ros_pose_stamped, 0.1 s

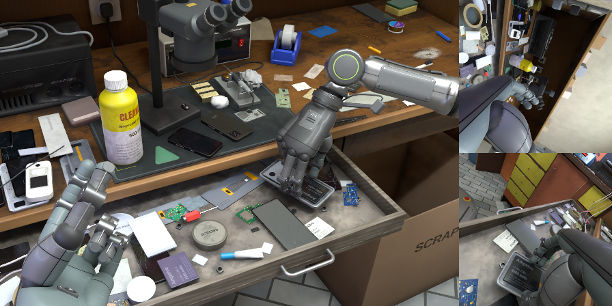R 493 -470 46, 1 -3 -100, 40 92 -3, 54, tips 17 22 147, 28 91 149, 8 95 149, -12 51 67, -26 49 61. L 632 34 402, -14 -78 61, -55 58 60, 86, tips 18 -4 148, 28 -108 149, 8 -108 149, -12 -48 78, -25 -47 71. Camera 368 378 749, 26 -75 -60, -94 -34 2
right_pose: {position: {x: 0.4928, y: -0.4701, z: 0.0455}, orientation: {x: 0.202, y: 0.979, z: -0.015, w: 0.010}}
right_gripper: {position: 0.0537}
right_thumb: {thumb_x: 0.0174, thumb_y: 0.0218, thumb_z: 0.1474}
right_index: {index_x: 0.0279, index_y: 0.0915, index_z: 0.1493}
right_middle: {middle_x: 0.0076, middle_y: 0.0950, middle_z: 0.1490}
right_ring: {ring_x: -0.0125, ring_y: 0.0512, ring_z: 0.0672}
right_little: {little_x: -0.0262, little_y: 0.0492, little_z: 0.0608}
left_pose: {position: {x: 0.6321, y: 0.0341, z: 0.4025}, orientation: {x: 0.397, y: -0.186, z: 0.230, w: 0.869}}
left_gripper: {position: 0.0863}
left_thumb: {thumb_x: 0.0180, thumb_y: -0.0037, thumb_z: 0.1480}
left_index: {index_x: 0.0281, index_y: -0.1077, index_z: 0.1495}
left_middle: {middle_x: 0.0076, middle_y: -0.1079, middle_z: 0.1491}
left_ring: {ring_x: -0.0117, ring_y: -0.0477, ring_z: 0.0784}
left_little: {little_x: -0.0254, little_y: -0.0469, little_z: 0.0713}

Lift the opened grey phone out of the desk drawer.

right_pose: {position: {x: 0.4850, y: -0.4629, z: 0.0514}, orientation: {x: 0.202, y: 0.979, z: -0.014, w: 0.010}}
right_gripper: {position: 0.0387}
right_thumb: {thumb_x: 0.0200, thumb_y: 0.0460, thumb_z: 0.1420}
right_index: {index_x: 0.0274, index_y: 0.0815, index_z: 0.1479}
right_middle: {middle_x: 0.0071, middle_y: 0.0813, middle_z: 0.1459}
right_ring: {ring_x: -0.0127, ring_y: 0.0514, ring_z: 0.0669}
right_little: {little_x: -0.0253, little_y: 0.0492, little_z: 0.0615}
left_pose: {position: {x: 0.6322, y: 0.0341, z: 0.4022}, orientation: {x: 0.398, y: -0.186, z: 0.230, w: 0.868}}
left_gripper: {position: 0.0860}
left_thumb: {thumb_x: 0.0182, thumb_y: -0.0040, thumb_z: 0.1478}
left_index: {index_x: 0.0280, index_y: -0.1078, index_z: 0.1495}
left_middle: {middle_x: 0.0076, middle_y: -0.1081, middle_z: 0.1491}
left_ring: {ring_x: -0.0118, ring_y: -0.0478, ring_z: 0.0778}
left_little: {little_x: -0.0247, little_y: -0.0469, little_z: 0.0706}
